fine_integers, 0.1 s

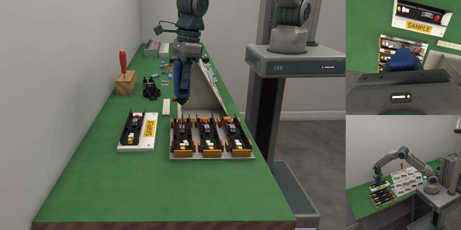R 471 -462 193, 4 -14 -99, -96 -28 0, 42. Base. Camera 1287 -481 446, -91 -1 -40, 0 100 -1
47123,-46152,19342,24372,-18311,1786,4186,0,0,0

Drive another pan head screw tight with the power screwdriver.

46335,-46163,20728,24119,-18620,1765,3171,8,0,1
